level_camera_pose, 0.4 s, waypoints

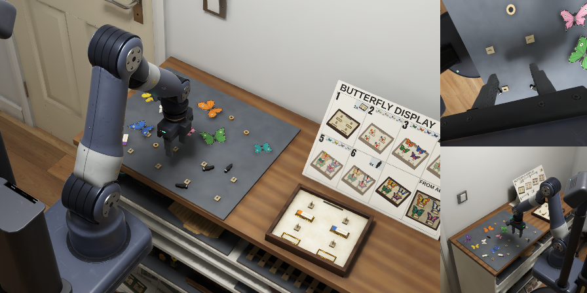R -85 1357 1302, 0 100 0, 53 0 85, 55. Base. Camera 1443, 2 72 69, 100 -3 0
R479839575500600500553500585055 B500500500

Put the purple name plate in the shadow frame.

R444842595499600501509499600055
